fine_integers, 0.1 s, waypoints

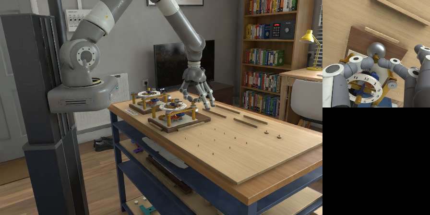R 508 292 102, -3 5 -100, 76 -65 -5, 7, tips 0 -17 158, 30 95 176, 0 13 160, -30 101 174. Base. Camera 357 -942 461, -1 95 -30, 100 -1 -5
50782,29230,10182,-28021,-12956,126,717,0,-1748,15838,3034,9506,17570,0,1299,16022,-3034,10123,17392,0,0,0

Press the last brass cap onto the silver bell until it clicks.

50924,29254,9112,-27762,-12837,100,0,0,-989,15429,3034,9569,17548,0,224,15463,-3034,10087,17412,-7,2,-6
